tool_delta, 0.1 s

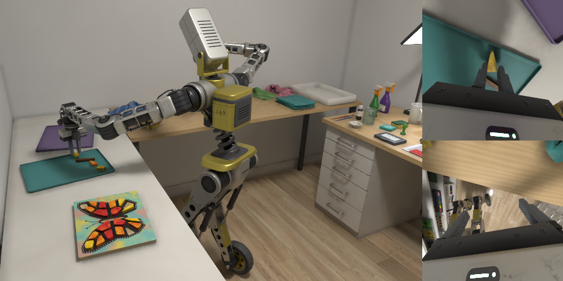R -10 493 1988, 0 100 0, 60 0 80, 110. L -628 712 1510, 0 100 1, 74 0 67, 22. Base. Camera 750, 1 39 92, 100 -1 0

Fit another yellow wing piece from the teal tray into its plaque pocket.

R500500500 L488499481500500501495 B500500500
